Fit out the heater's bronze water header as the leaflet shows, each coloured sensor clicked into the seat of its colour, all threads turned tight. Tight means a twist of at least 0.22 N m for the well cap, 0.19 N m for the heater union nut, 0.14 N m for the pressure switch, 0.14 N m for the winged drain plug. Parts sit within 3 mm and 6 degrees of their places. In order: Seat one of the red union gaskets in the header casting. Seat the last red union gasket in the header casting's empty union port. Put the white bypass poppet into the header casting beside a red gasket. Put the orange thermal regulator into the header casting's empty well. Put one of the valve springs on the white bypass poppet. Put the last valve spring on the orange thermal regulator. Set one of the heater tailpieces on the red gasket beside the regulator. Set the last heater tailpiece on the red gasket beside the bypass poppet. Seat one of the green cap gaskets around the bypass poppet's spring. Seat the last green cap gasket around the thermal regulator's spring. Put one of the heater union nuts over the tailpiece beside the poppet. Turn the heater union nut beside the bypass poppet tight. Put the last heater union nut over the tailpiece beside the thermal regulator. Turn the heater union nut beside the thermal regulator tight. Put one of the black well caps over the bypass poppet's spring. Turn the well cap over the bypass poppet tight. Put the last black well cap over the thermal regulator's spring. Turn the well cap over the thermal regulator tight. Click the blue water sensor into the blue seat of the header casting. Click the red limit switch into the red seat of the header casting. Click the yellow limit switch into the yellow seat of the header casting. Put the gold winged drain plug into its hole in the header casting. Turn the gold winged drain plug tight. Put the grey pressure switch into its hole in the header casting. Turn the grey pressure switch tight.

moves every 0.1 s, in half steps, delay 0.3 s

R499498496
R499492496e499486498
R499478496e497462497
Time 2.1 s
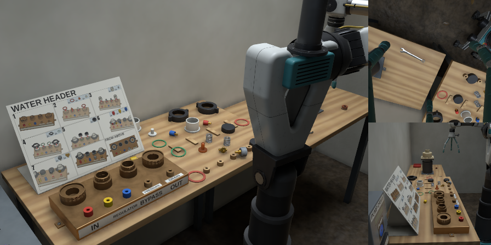C528 R642633604500600500415500448175t500404700i583548700m417548700e694560528

R499460496e496438495
R499442496e494422495
R498440499e495420497
R498440499e495422497
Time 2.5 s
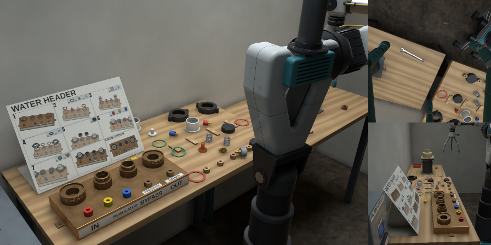C528 R642631604500600500415500448175t500404700i583548700m417548700e694556528

R499448498e498432499
R499446498e498428499
R499444496e496424499
R499446496e496420499
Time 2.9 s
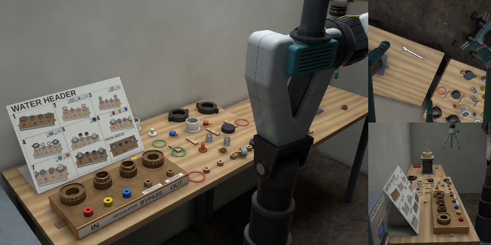C528 R642622604500600500415500448175t500404700i583548700m417548700e693546528

R497460497e494426500
Re494450502
hold
hold
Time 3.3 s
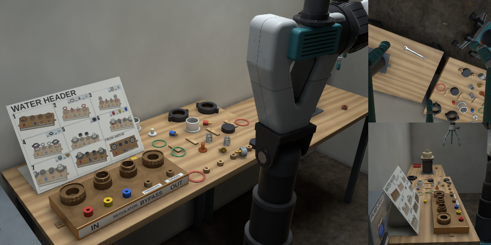C528 R642613604500600500415500448175t500404700i583548700m417548700e692531528

hold
R478496496500492500500
R452496493500484500500
R416498491500472500500
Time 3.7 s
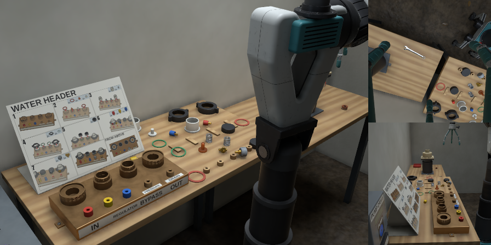C528 R642612604500600500415500448175t500404700i583548700m417548700e692528528

R386500489500462500500
R359502487500452500500
R340502486500446500500
R329502485500442500500
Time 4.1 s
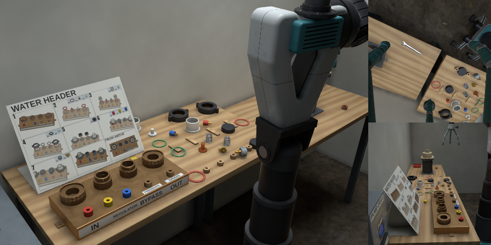C528 R631613603500600500422500437175t500404700i583548700m417548700e690533534

R325502484501442502500
R323502485501440502500e381652622
R322502483501440502500e374600610
R324500482500440500500e371542602
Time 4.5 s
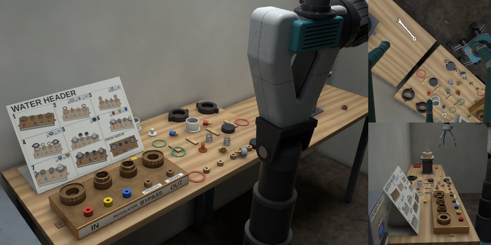C528 R605613602500600500445500416175t500404700i583548700m417548700e680558554

R330500483502442499500e380500589
R346500484502448499500e392478573
R366498485502454501500e408462558
R392498488501462502500e427464542
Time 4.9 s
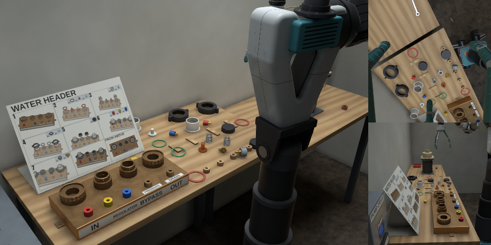C528 R580614600500600500472500404175t500404700i583548700m417548700e664571568

R416500489501470502500e442478529
R448498492e463488517
hold
R490498495
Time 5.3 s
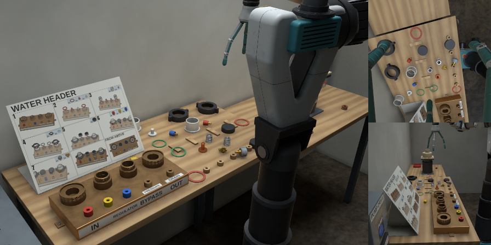C528 R557615598501600500499500400175t500404700i583548700m417548700e643566581

hold
hold
hold
hold
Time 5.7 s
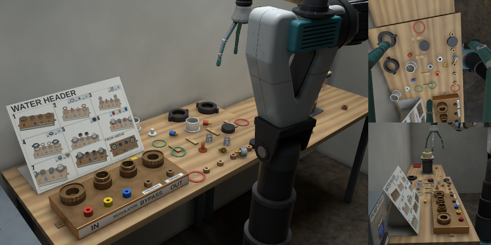C528 R554615598500600500502500400175t500404700i583548700m417548700e641565582

R501496496
R500494494
hold
hold
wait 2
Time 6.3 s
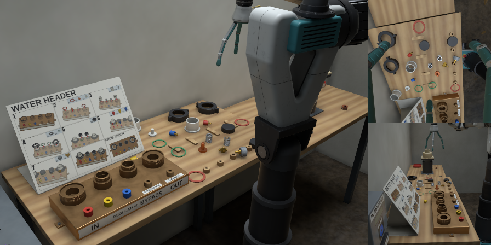C528 R554615598500600500502500400175t500404700i583548700m417548700e641565582

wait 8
R506508505500502500500t500503500i498499500m502499500
R512518513499504498500t500508500i493496500m507496500
R522532525499508498500t500512500i490494500m510494500
R528542533499512498500t500511500i490495500m510494500
R538556543501516498500t500511500i491495500m510495500
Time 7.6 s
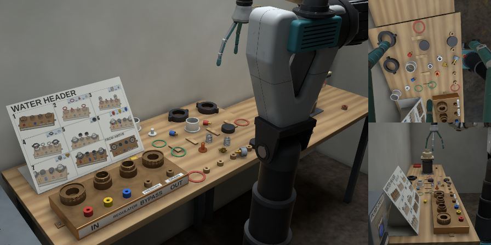C528 R554615598500600500502500400175t500406700i582547700m418547700e642566582

R546568551501518498500t500511500i491495500m510495500
R553576560501520498500t500511500i491494500m509495500
R555580561501520498500t500511500i491494500m509494500
R556582563501522498500t500511500i491494500m509494500
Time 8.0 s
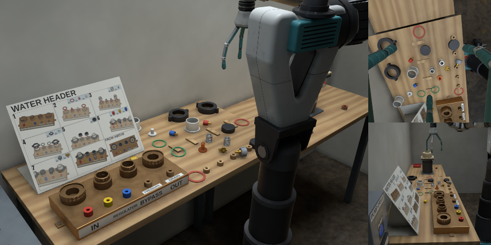C528 R559623604501600500495500400144t500422700i568540700m432539700e646568580

R555586559503522497500t500511500i490495500m510494500
R549592554503522497500t500511500i490495500m510495500
R540600545503522497500t500511500i490495500m510494500
R527608530501522498500t500512500i490494500m510494500
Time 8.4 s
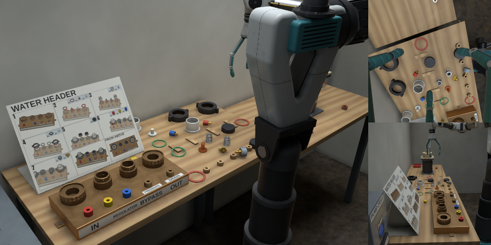C528 R568636614502600499484500401115t500437700i556532700m444532700e650572577

R515614516501522498500t500512500i490494500m510494500
R506618505503522497500t500512489i490494495m510494492e488540495
R502618499503520497500t500512477i490494484m511494482e482540497
R499616496503520497500t500512470i490494474m510494472e480540497
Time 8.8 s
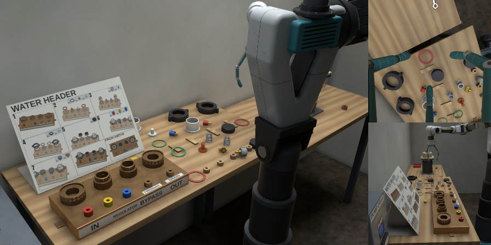C528 R575653622504600499471501404086t500452700i544525700m457525700e650577575

R499612496503520497500t500511480i490494475m509495477
R499604496501518498500t500511491i491495484m508495487
R499592496501514498500t500510499i492495494m508495496
R499578496502510499500t500505500i494497499m505497499
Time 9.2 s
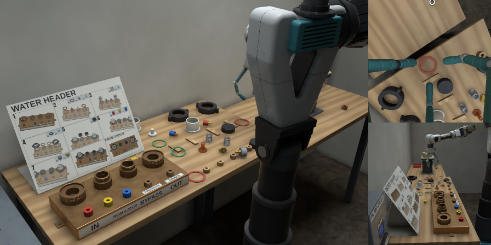C528 R575672623506600500460502408050t500470672i528516678m473515675e647584575

R499566496t500503500i495497500m505497500
R501552496502502499500t500503499i497499499m503499499
R499540496t500509495i492495495m509495495
R499524498t500501500i499499500m501500500
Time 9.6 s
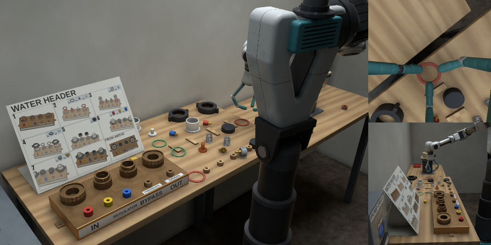C528 R575688623507600500453503412029t500480668i518511668m481510668e644590574

Rt500497501
Rt500495503
hold
hold
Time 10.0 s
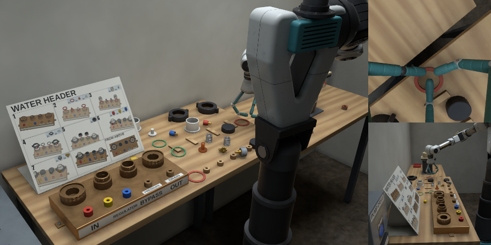C528 R575694623507600500453503412018t500485666i514508666m487508666e642592574

R498508499
R498520499
R498532499
R498536499
R499532498
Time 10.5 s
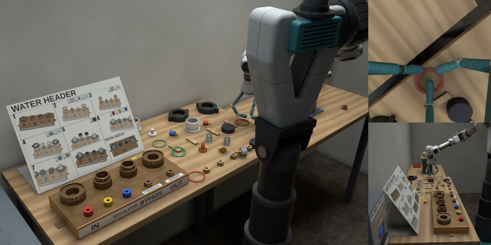C528 R575695623507600500453503412023t500481668i515509667m484509668e642593574

R499524496
R499514496
hold
hold
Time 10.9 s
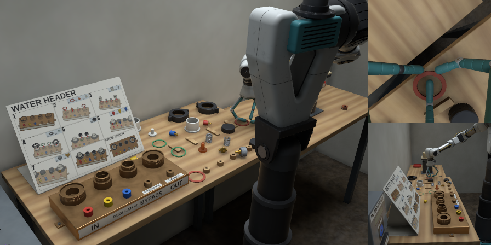C528 R575701623507600500453503412023t500481668i515509667m484509668e640595573

Rm498501502
hold
Ri500501501m497501503
Rt500505500i496498500m502498502
Rm503498502
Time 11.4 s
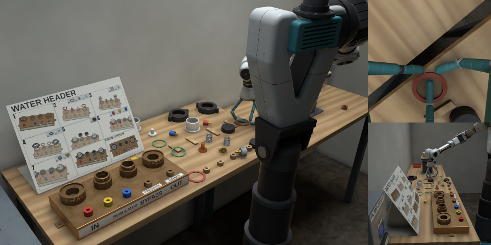C528 R575702623507600500453503412023t500481668i516509667m485509666e640596573

Rt500505500i496498501
Rt500500499i496498500m503498501
R501502496500500500500i496498500m503498501
Ri496498500m503498501
Ri496498500m503498501
